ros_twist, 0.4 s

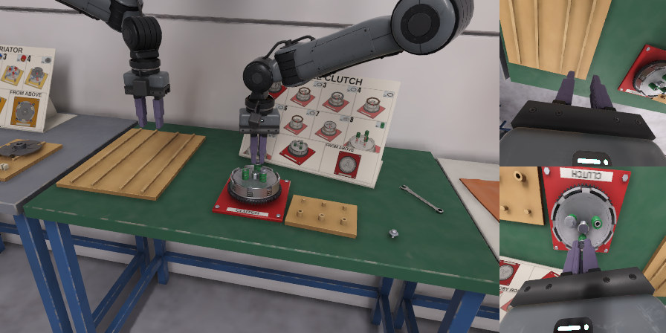R 204 -58 102, 1 0 -100, -25 97 -1, 9. L 181 211 177, 0 0 -100, 8 -100 0, 32. Base. Camera -579 -187 488, 87 17 -46, 20 -98 3

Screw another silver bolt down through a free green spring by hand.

right_twist: {linear: {x: 0.000, y: 0.001, z: 0.000}, angular: {x: -0.01, y: 0.01, z: -2.20}}
right_gripper: {position: 0.000}
left_twist: {linear: {x: 0.000, y: 0.000, z: 0.000}, angular: {x: 0.00, y: 0.00, z: 0.00}}
left_gripper: {position: 0.032}
cmd_vel: {linear: {x: 0.000, y: 0.000}, angular: {z: 0.000}}
